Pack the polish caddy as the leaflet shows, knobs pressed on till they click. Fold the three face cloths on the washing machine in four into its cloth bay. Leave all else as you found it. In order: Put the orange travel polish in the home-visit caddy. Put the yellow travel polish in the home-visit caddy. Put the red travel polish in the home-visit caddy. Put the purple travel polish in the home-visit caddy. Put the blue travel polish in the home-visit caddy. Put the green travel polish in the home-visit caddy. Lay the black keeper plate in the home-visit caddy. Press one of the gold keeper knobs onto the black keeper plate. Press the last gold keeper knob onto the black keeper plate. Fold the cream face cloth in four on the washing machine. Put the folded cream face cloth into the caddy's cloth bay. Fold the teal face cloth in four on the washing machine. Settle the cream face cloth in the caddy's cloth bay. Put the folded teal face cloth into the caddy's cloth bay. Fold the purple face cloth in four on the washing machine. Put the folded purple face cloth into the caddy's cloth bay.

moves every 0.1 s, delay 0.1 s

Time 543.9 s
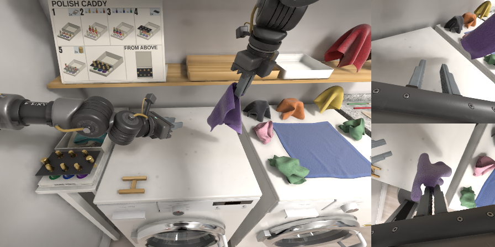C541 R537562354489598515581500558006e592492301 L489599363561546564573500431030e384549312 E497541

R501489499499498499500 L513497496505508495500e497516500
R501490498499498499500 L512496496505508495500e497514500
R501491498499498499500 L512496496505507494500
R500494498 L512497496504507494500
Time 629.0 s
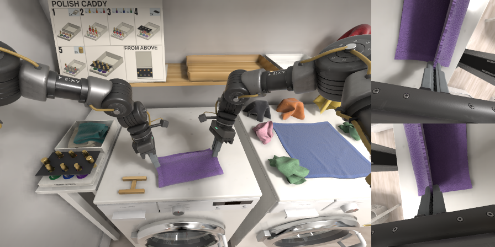C541 R524629346479591464475531592003e579534328 L470629335529593476524469408003e405530317 E497541

R498508510496500499500 L497508511496500499500
R498509510496500499500 L498508511496500499500
R498509510496500499500 L498508512496500499500
R498509509497500499500 L498509511497500499500
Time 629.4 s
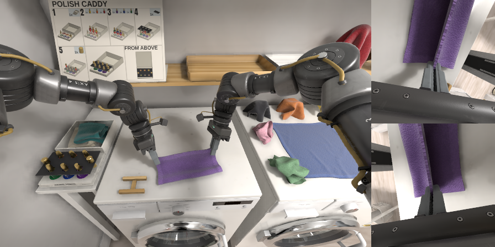C541 R523632351480589458476537590003e571537331 L469632340531591471524463410003e407534319 E497541

R498509508498500499500e483514503 L497509510497500499500
R498508508498500499500e484516503 L498509509e504514504
R498509508 L498509508498500500500
R498508507 L498508507
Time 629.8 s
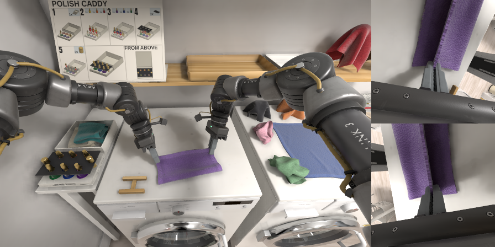C541 R522635354481588455476540589003e564543332 L468635344532589468523460411003e410539321 E497541

R499506504 L498506504
L500502501
hold
hold
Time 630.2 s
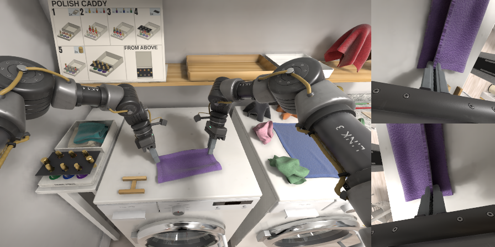C541 R522637355482588455476540588003e561545332 L468637345532589467524459412003e411541322 E497541

hold
hold
R500500500499500500516 L500500500500500500517
hold
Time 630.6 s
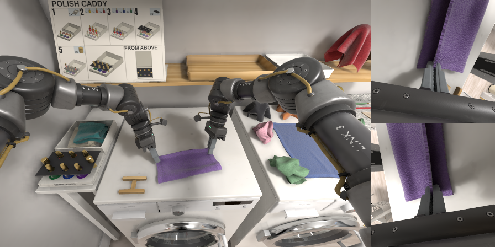C541 R522637355482588455476540588003e561545332 L468637345531589467524459412003e411541322 E497541

hold
hold
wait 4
R502499501 L498499501
R505497504 L494497502
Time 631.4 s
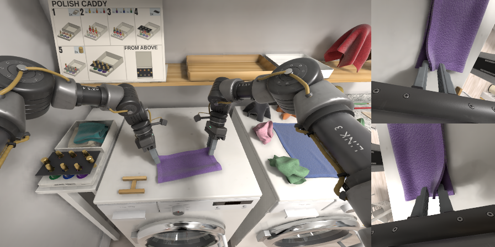C541 R522637355482587455476541588019e561545332 L468637345531589467524459412020e411541322 E497541

R507494506 L491494502
R507491506 L490492501
R507489504501500500500 L491489499501500500500
R507486503503500501500 L492486499503500501500
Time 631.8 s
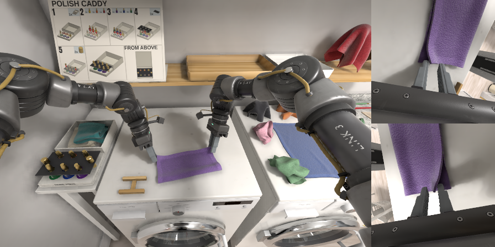C541 R524635358482587455476541588019e560544332 L464635346531589468524459412020e410540321 E497541

R507483502506500502500 L494482499506500501500
R508479502510500503500 L494479499509500502500
R507480501510501504503 L496481498509496503503
R505484499507504507500 L499489498506490504500
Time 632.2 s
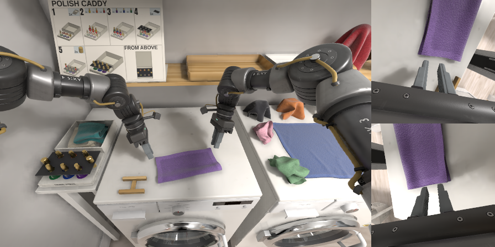C541 R527628359479591463475531592019e569538331 L462628345530592476525468408020e404533318 E497541

R504489498504505509500 L502496498504485503504
R505491498503506510500 L503499500503483503500
R505492498503506510500 L504498499502482502500
R505491497502507510500 L504498498502482503500
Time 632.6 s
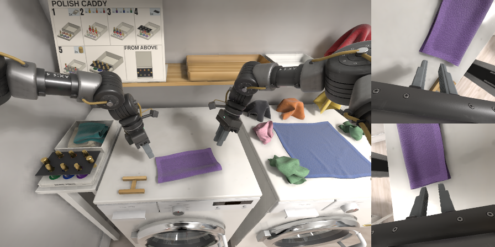C541 R529623358466589471479523595022e585536327 L462626345529595487544475414024e400531316 E497541

R505491496502507510504 L503498497502482503503
R505490497503506509500 L503498498503483503500
R505491497503506509500 L503498499503483502500
R505491497503506510500 L503498499503483502500
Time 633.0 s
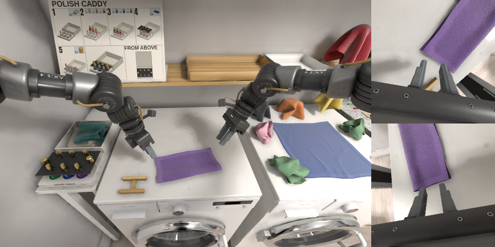C541 R531620357453585478485517597026e600538323 L464625344527596498565480426027e397531315 E497541

R505491497503506510503 L503498498502483503504
R505490498503506510500 L502498497502483503500
R506490498503507510500 L502498498502482503500e507494501
R505490498503507510500 L502499498503483503500
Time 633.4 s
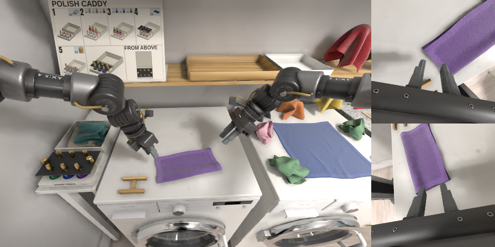C541 R533616356438578487493510599029e615543315 L465624343523597508583485446031e398530315 E497541

R505490497503506510503 L502498498503483503503
R506490497502506510500 L502498497502483503500
R506490497502506510500 L503498498502483502500
R506491498503506509500 L502499498502483503500
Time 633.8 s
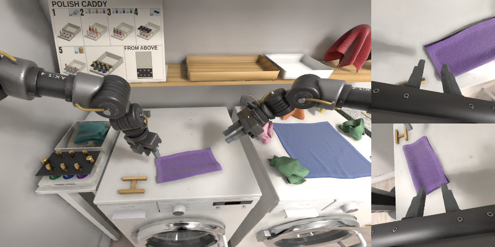C541 R535612355429570494499507600032e623546310 L465624343517597515593489464034e401528316 E497541

R505490498503506509503 L502498497503483503503
R505490497503506510500 L502498497503482503500
R506490497503506510500 L502498497503482503500
R507490498503506510500 L502498498502483503500
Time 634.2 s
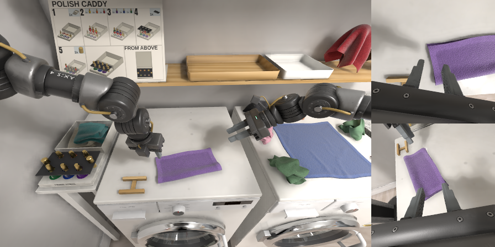C541 R537608354420560504507503600035e631550302 L466623342509597522599494487037e407526317 E497541

R506489498503506510503 L502497498502483503504e521492502
R506489498503507510500 L501498497502483503500
R506489497503507510500 L501498497503482503500
R506489497503506510500 L501498496503482503500
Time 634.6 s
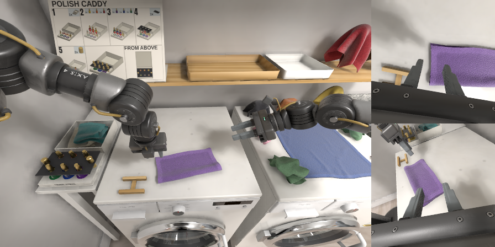C541 R540604353414549513516501599038e638555294 L467622341499597525599498511041e414524318 E497541

R505492498502505508500 L501498497502486502500
R503496499
hold
hold
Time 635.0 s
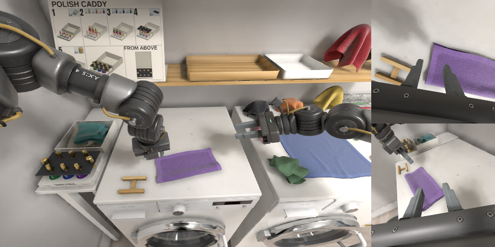C541 R542602353411541519521500598038e642558289 L467622340493596527597500526041e420523319 E497541

hold
L502503500
L504507500
L506513500500499500500
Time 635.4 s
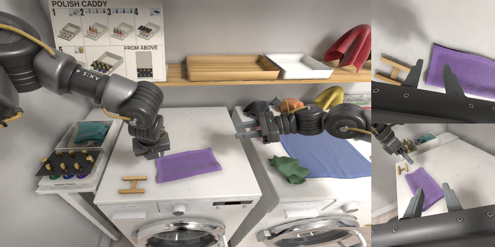C541 R542601353411541519521500598038e642558289 L468622340493596527597500526041e421523319 E497541

L507518500
L509523500500499500500
L510525500500499500500e516517506
L510525501
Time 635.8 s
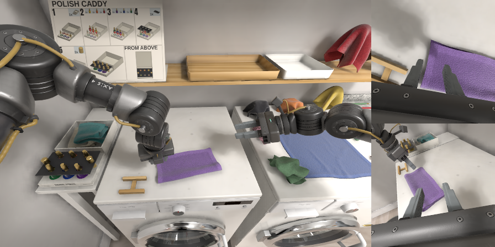C541 R542601353411541519521500598038e642558288 L471630340493596527596500527041e425528321 E497541

L509522501500499500500
L506516501
L504511500
L502505500
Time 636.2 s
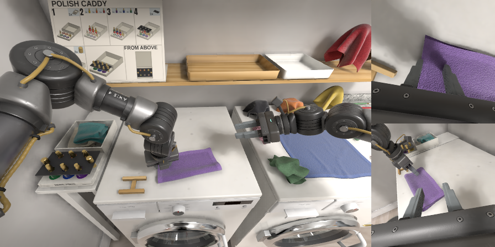C541 R542601353411541519521500598038e642558288 L474638340492596527596500528041e430535323 E497541

hold
hold
L500502499
L500504500
L500506500
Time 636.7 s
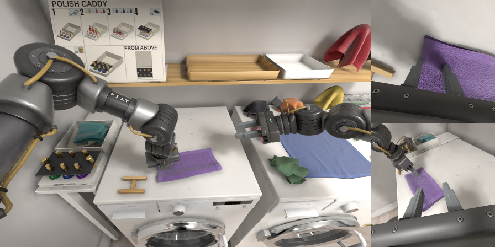C541 R542601353411541519521500598038e642558289 L474639341492596527596500528041e431536323 E497541

L500506500
L500506500
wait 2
L500506500499500500495
hold
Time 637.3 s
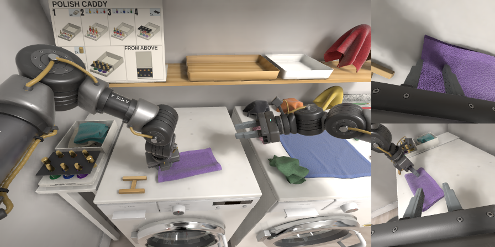C541 R542601353411541519521500598038e642558289 L474639341492596527596500528040e431537324 E497541

hold
hold
L499506500500500500494
hold
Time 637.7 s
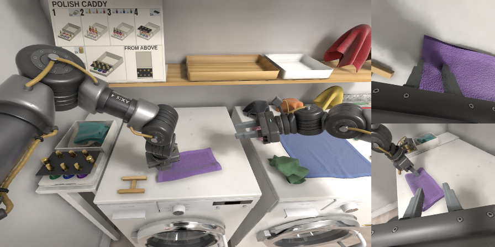C541 R542601353411541519521500598038e642558289 L474639341492596527596500528036e431537324 E497541

hold
hold
L499506500499500500493
hold
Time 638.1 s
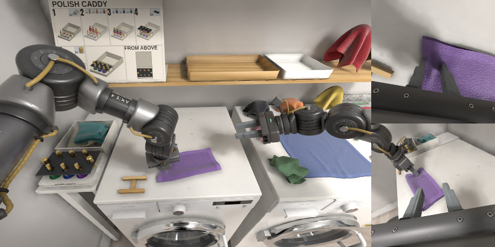C541 R542601353411541519521500598038e642558289 L474639341493596528596499528024e431537324 E497541

hold
hold
L499506500500500501494
hold
hold
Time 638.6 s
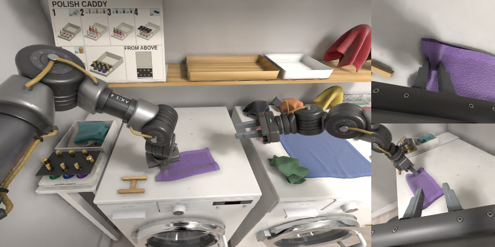C541 R542601353411541519521500598038e642558289 L475639341493596527596499528019e431537324 E497541

L498506500499500500500
L498506500499500500492
hold
hold
